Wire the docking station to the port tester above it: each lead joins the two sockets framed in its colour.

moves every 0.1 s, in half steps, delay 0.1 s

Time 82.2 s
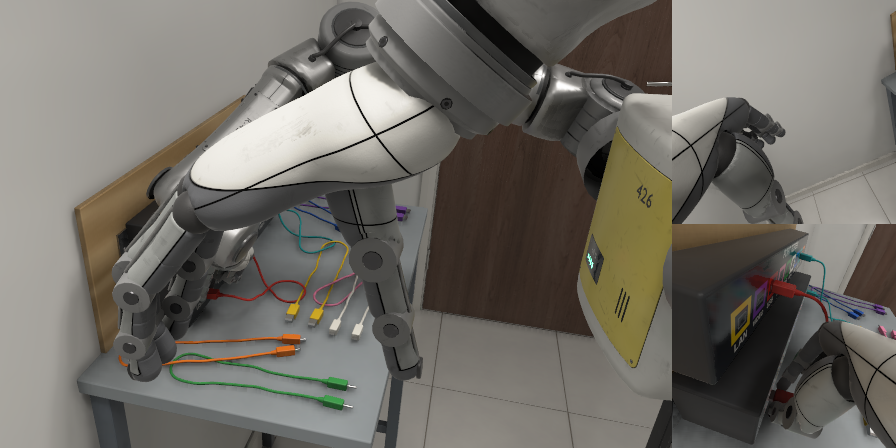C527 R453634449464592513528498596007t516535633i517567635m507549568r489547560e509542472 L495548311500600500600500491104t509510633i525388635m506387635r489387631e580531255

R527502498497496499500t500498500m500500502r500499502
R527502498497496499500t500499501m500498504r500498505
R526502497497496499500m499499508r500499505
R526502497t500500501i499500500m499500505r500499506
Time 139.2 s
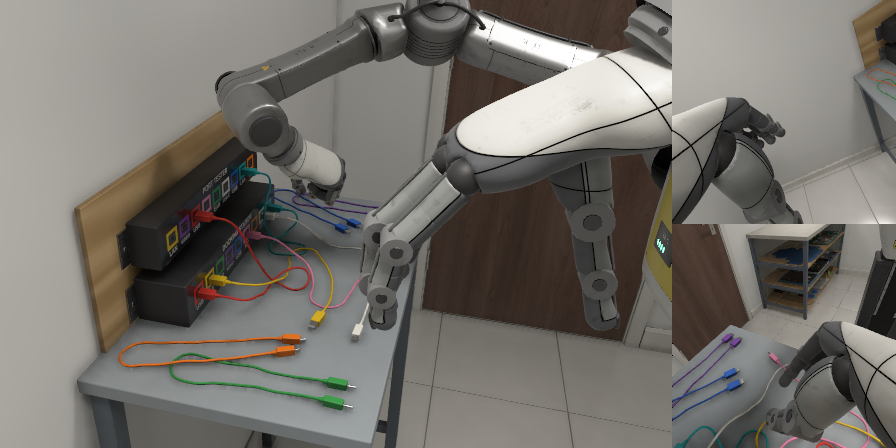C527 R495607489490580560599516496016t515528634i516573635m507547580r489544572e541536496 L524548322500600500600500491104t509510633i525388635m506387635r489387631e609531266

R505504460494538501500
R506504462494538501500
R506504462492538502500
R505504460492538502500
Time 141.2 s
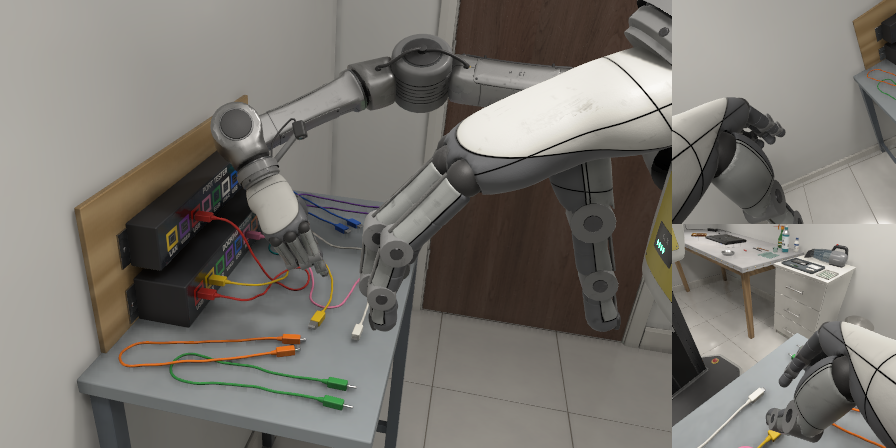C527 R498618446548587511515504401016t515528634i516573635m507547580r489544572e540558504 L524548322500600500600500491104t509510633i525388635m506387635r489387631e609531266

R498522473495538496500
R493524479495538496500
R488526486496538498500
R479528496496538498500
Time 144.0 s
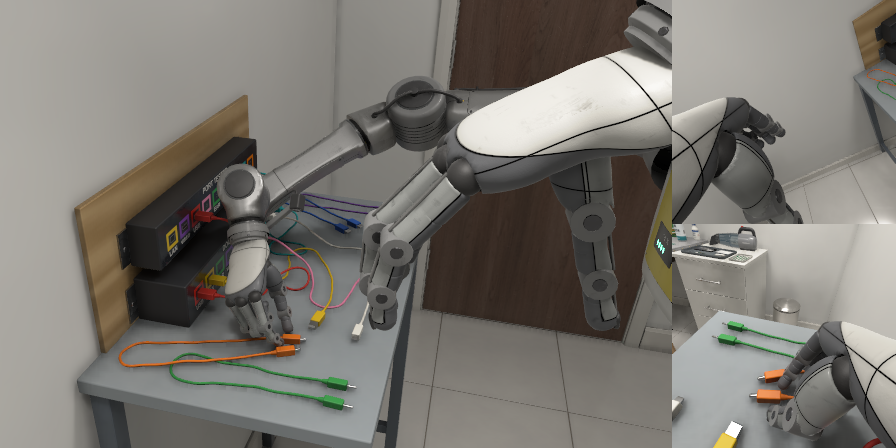C527 R485643434545588486468501405011t515531634i517570635m506547580r489543572e540575503 L524548322500600500600500491104t509510633i525388635m506387635r489387631e609531266

R511500499
hold
hold
Rt500501500i499500500
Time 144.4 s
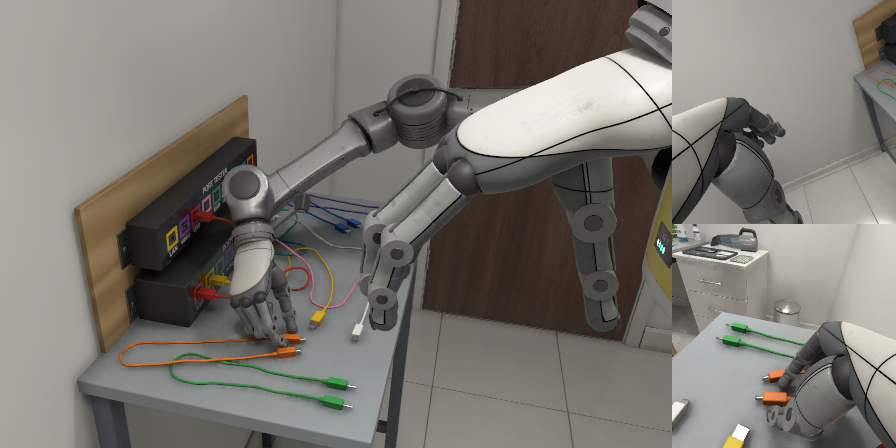C527 R486643434545588485468500405011t515531634i517570635m506547580r489543572e541574505 L524548322500600500600500491104t509510633i525388635m506387635r489387631e609531266

Rt501504500i500496500
hold
Ri500496500
Rt500503500i500496500
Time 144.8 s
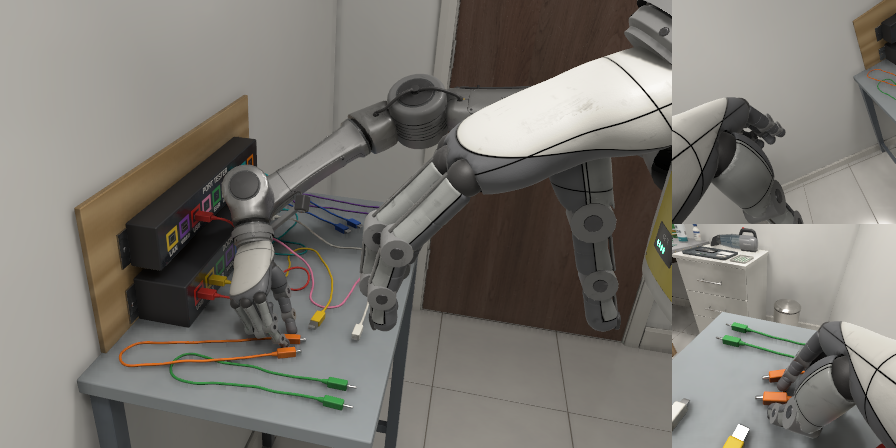C527 R486643434545588485468500405006t516534634i517567635m506547580r489543572e541574505 L524548322500600500600500491104t509510633i525388635m506387635r489387631e609531266

Rt500503500i500496500
Rt501503500i501495500
Rt501503500i501495500
Rt500503499i501496499
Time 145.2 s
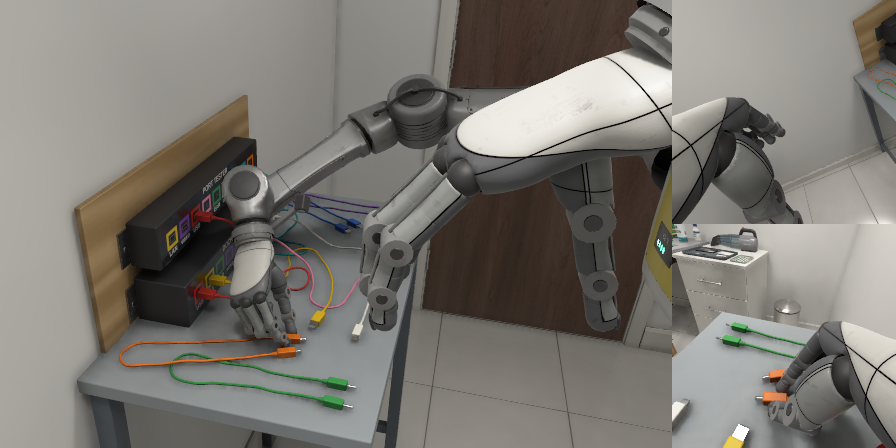C527 R486643434545588485468500405003t516536634i517563636m506547580r489543572e541575505 L524548322500600500600500491104t509510633i525388635m506387635r489387631e609531266

Rt501514495i502486494m500500498r500500497
Rt503524490i504477489m501500496
Rt502521493i503481492r500500497
Rt501511497i502490497m500500497r500500497
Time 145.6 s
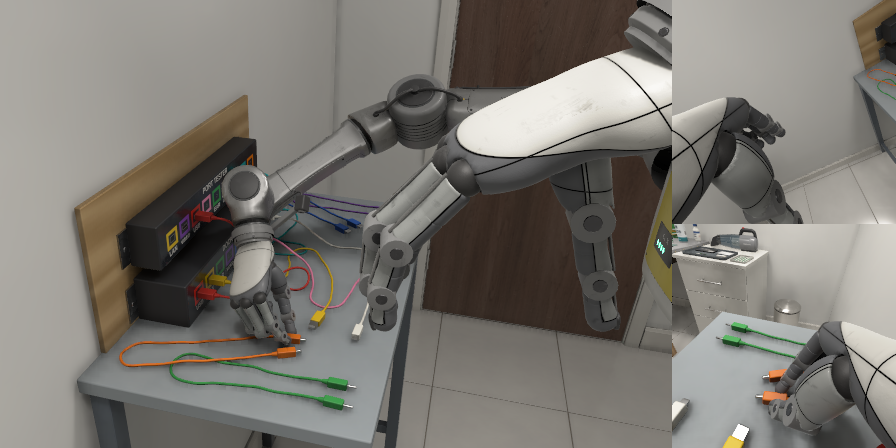C527 R486643434545588485468500405000t517538633i517560635m507547577r489543569e541575505 L524548322500600500600500491104t509510633i525388635m506387635r489387631e609531266

R501492502t501511497m500500497r500500497
R499486503t501510497i502490496m500500497r500500497
R493474504t501511497m500500497r500501497
R488468507t501511497m500500497r500501497
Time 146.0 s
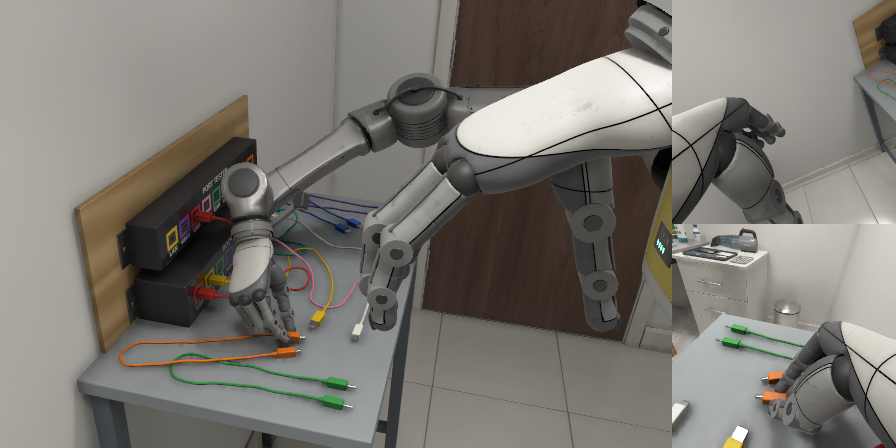C527 R485642434545588485468500405000t516538634i518561635m507547573r489543565e541574505 L524548322500600500600500491104t509510633i525388635m506387635r489387631e609531266

R486466508t501511496m500500497r500501497
R490472506
R495484503t501511496m500501497r500501498
hold
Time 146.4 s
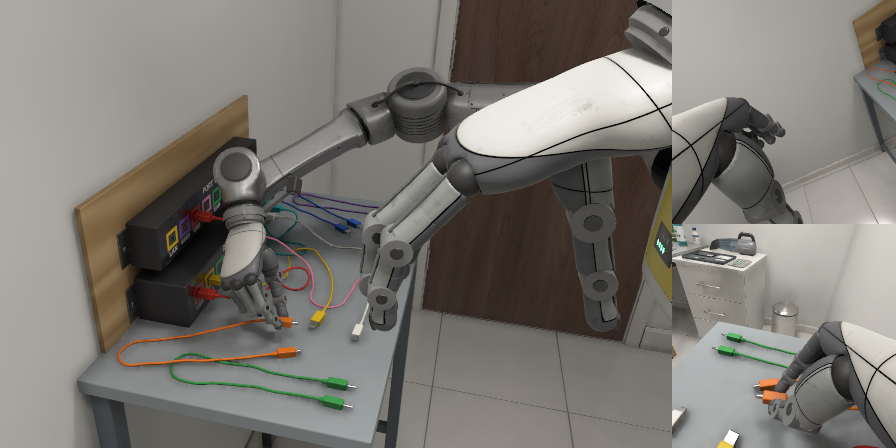C527 R482636435545588485468500405000t517538634i518561635m507547570r489545562e540571504 L524548322500600500600500491104t509510633i525388635m506387635r489387631e609531266

hold
Rt501510497m500501499r500501499
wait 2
R507494500501496502500
R512490500501492502500
R521482500501484502500
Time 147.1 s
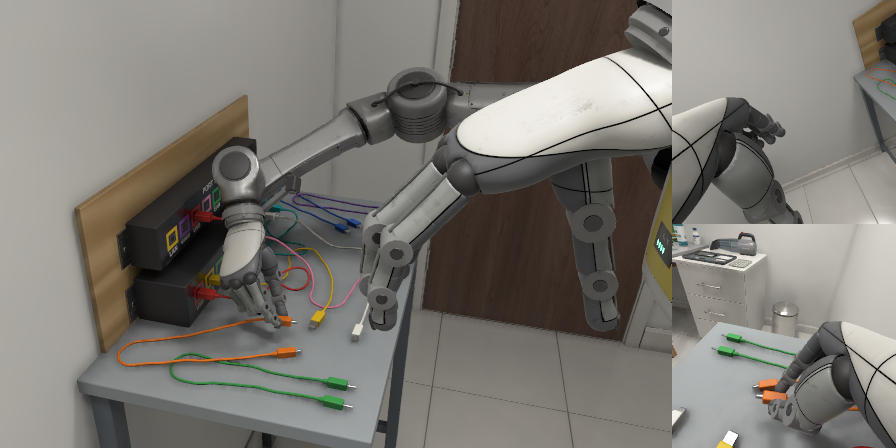C527 R483636435544588486469500405001t516538634i518561635m507549568r489546560e540571503 L524548322500600500600500491104t509510633i525388635m506387635r489387631e609531266

R529476498502476503500
R536470495503468505500
R541466495503464505500
R541464495503462505500t502512496i502488496
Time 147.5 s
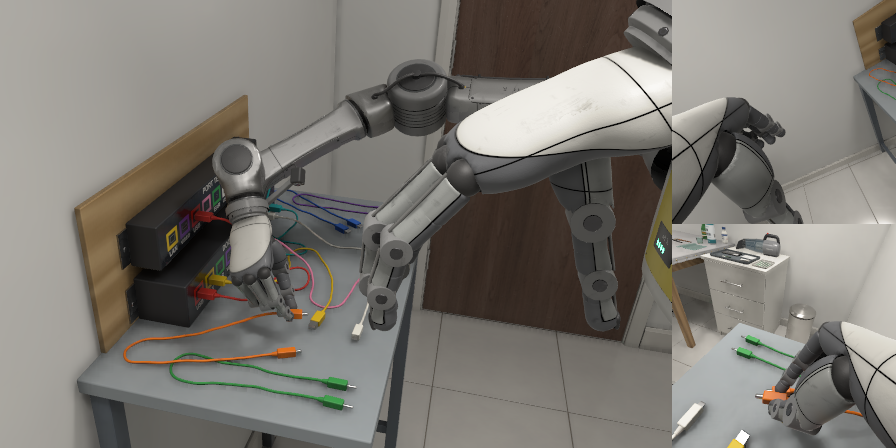C527 R487632434544590494485501401001t516538634i518561635m507549568r489546560e539567502 L524548322500600500600500491104t509510633i525388635m506387635r489387631e609531266

R542464497503460505500t502515495i502486494
R539468503503460505500t502518494i502483493
R534470511503462505500t503520492i503480491
R525472520506464506500t503523491i504478490
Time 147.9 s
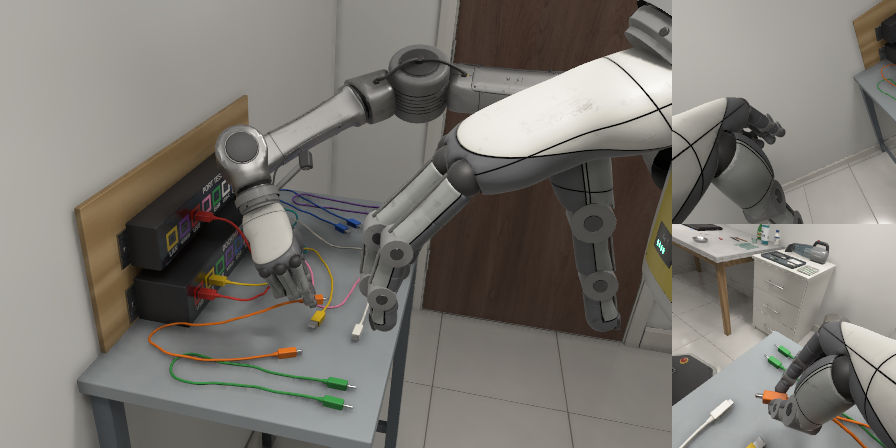C527 R495625434539592508512503401001t517538633i517561635m507549568r489546560e539561500 L524548322500600500600500491104t509510633i525388635m506387635r489387631e609531266

R519474529506462506500t503526490i504476489
R513478534506462506500t503525490i505476489
R512480537507462505500t503525489
R510482538506462503500t503524490i503475488
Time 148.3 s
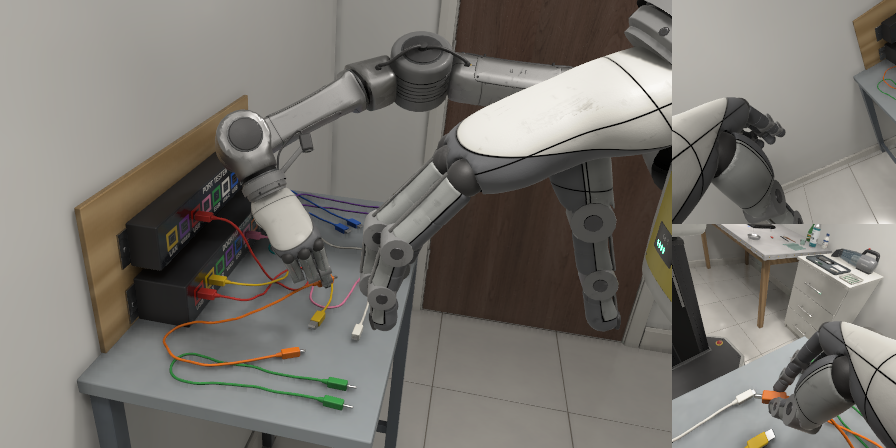C527 R499620440531593520538508408000t517539633i519561635m507549568r489546560e539555499 L524548322500600500600500491104t509510633i525388635m506387635r489387631e609531266

R507482540508462502500t503524490
R504486544507462500500t503524490
R503486545506462499500t503524490
R503488545508462498500t503524490
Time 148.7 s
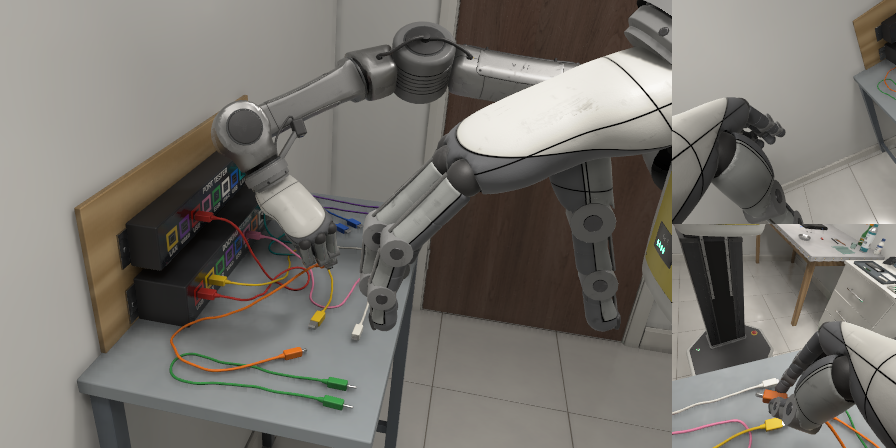C527 R499617448522592532561513422000t517539633i517561635m507549568r489546560e538551496 L524548322500600500600500491104t509510633i525388635m506387635r489387631e609531266

R501490546508462498500t503524490
R502490547508462498500t503524490
R504492546508462498500t503524490
R504494546508462498500t503524490
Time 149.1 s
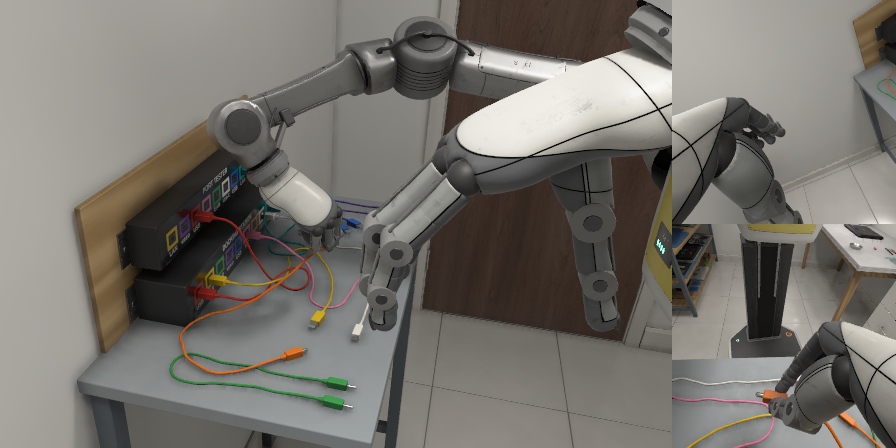C527 R499615458513590541580515442000t517539633i517561635m507549568r489546560e538549494 L524548322500600500600500491104t509510633i525388635m506387635r489387631e609531266

R504494546508462498500t503524490e500482488
R504494546508462498500t503524490
R504494546508462498500t503524490
R502496547507462496500t503524490
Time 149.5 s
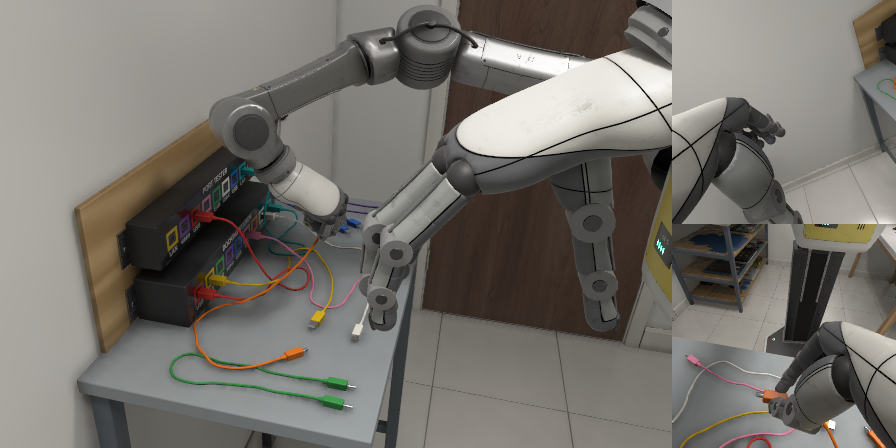C527 R499614467503588548593516466000t517539633i517561635m507549568r489546560e539544494 L524548322500600500600500491104t509510633i525388635m506387635r489387631e609531266

R503496549507462496500t503524490
R500498548505464497500t503524490
R498498549504462495500t503524490
R498500549505462493500t503524490
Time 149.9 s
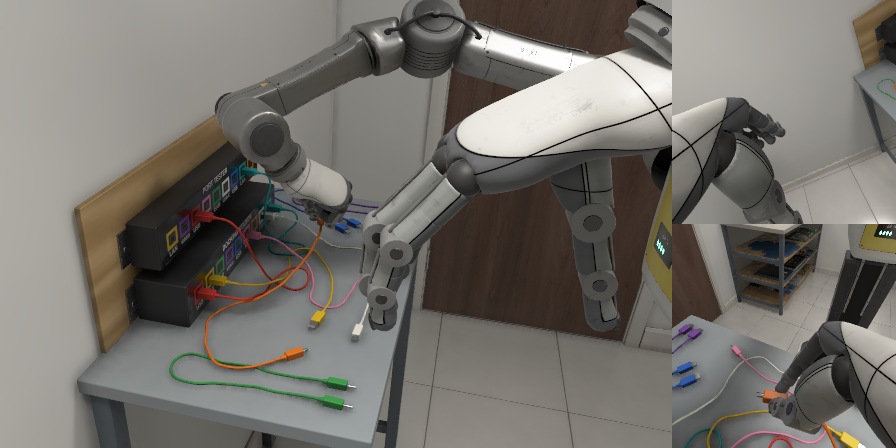C527 R498613477491586551599514493000t517539633i517561635m507549568r489546560e540540496 L524548322500600500600500491104t509510633i525388635m506387635r489387631e609531266

R498502549505464493500t503524490
R496504549505464493500t503524490
R496504549505462493500t503524490
R496506549504462491500t503524490
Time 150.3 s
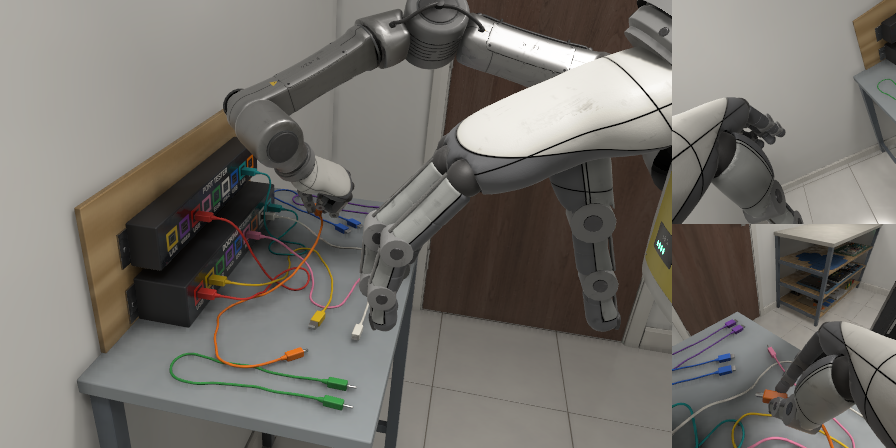C527 R496614487482585549598509520000t517539633i517561635m507549568r489546560e542537499 L524548322500600500600500491104t509510633i525388635m506387635r489387631e609531266

R495508547502464492500t503524490
R491514544502464492500t503524490
R489518541501462495500t503522491i504478490
R483522535501462495500t503524490i505475489
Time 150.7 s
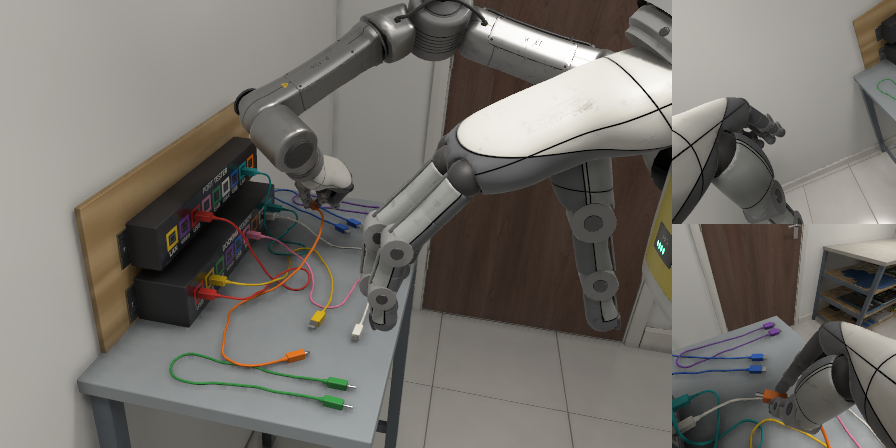C527 R494616496475585545589502545000t517539633i517561635m507549568r489546560e544535503 L524548322500600500600500491104t509510633i525388635m506387635r489387631e609531266

R477524529501462495500t503524489i504475488
R474528524501462495500t503524490
R473530522500462496500t503524490e498504501
R473530522501462497500t503524490
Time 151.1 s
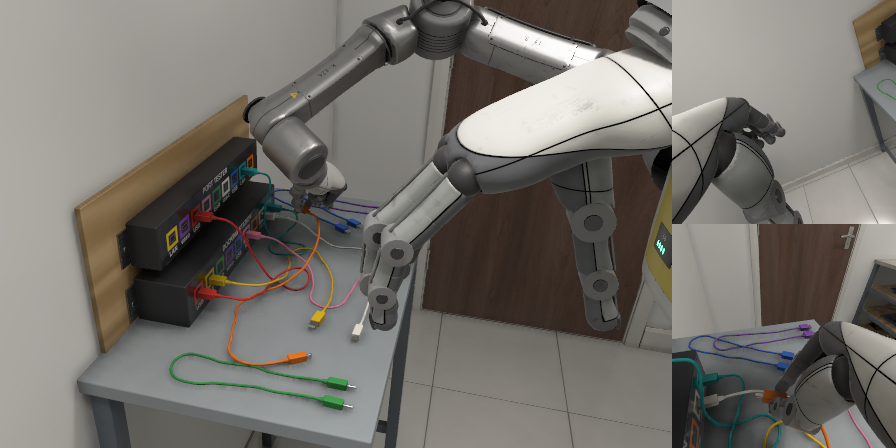C527 R489622502467586538573498568000t517539633i518561635m507549568r489546560e545536505 L524548322500600500600500491104t509510633i525388635m506387635r489387631e609531266

R473530522501462497500t503524490
R473530522501464497500t503524490
R472528520501468497500t503524490
R470522517501476497500t504524490
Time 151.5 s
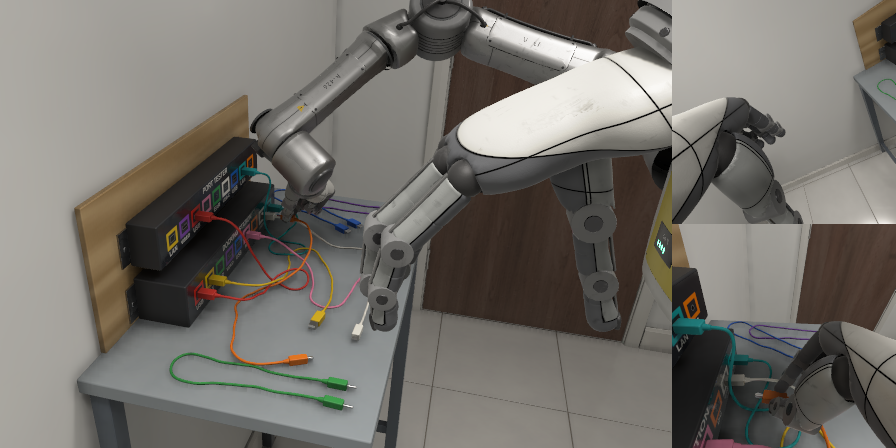C527 R483628506461587529553496585000t517539633i519561635m507549568r489546560e545536507 L524548322500600500600500491104t509510633i525388635m506387635r489387631e609531266

R472518516499484498500t504524490
R476514511500492500500t504524490
R482510508t503521492i503478490
R489506504t502513496i501486495m500500499
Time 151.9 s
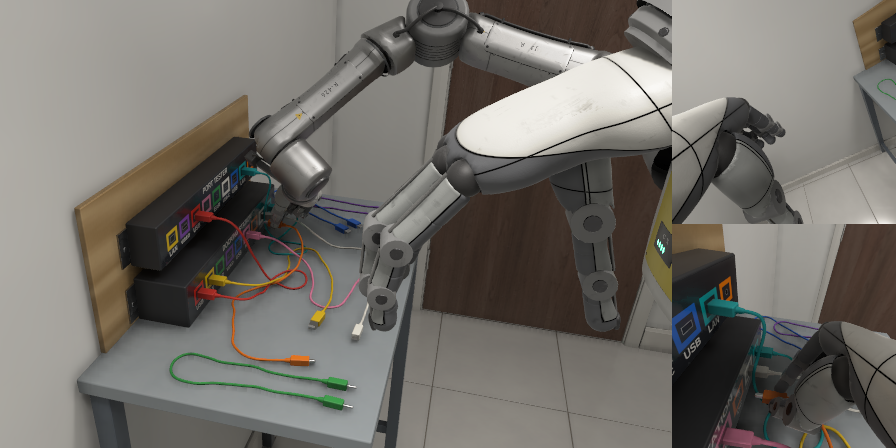C527 R476633509459588524541495591000t517539633i519561635m507549568r489546560e545539508 L524548322500600500600500491104t509510633i525388635m506387635r489387631e609531266

R493504504t502509497i501490496
hold
hold
Rm500500501
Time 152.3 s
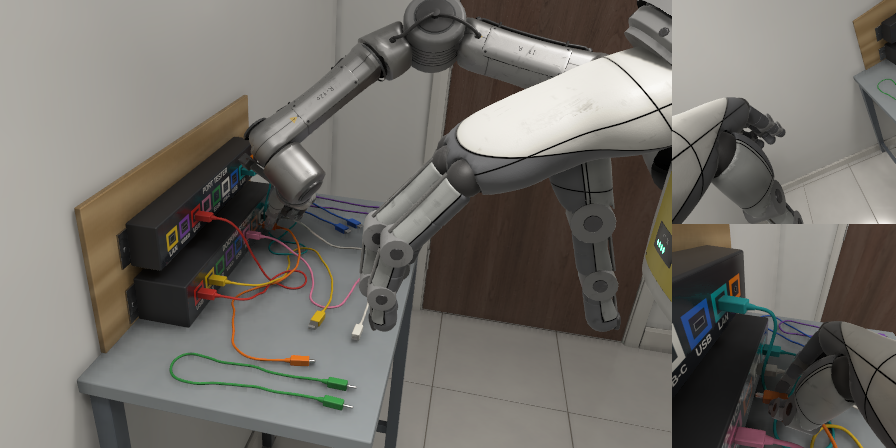C527 R474634509459588524541495591001t517538633i517561635m507549567r489546560e544541507 L524548322500600500600500491104t509510633i525388635m506387635r489387631e609531266

hold
R503498501498498501500
R513496495498496501500
R526494490498496501500
R534492483498494501500
